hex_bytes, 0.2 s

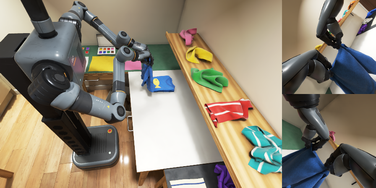R 83 589 764, 49 87 7, 70 -44 57, 0, tips 13 44 122, 24 49 124, 6 54 126, -13 47 121. L 68 613 861, 48 87 7, -83 43 36, 1, tips 18 -40 123, 24 -58 126, 6 -57 126, -13 -48 121. Base. Camera 1721, 4 77 64, 100 -5 0

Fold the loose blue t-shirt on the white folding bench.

7967677EE82F8197FCFFF8008008008008008008008008008008008008B680F7F57D0819802FFF800800800800800800800800800800800800800800800
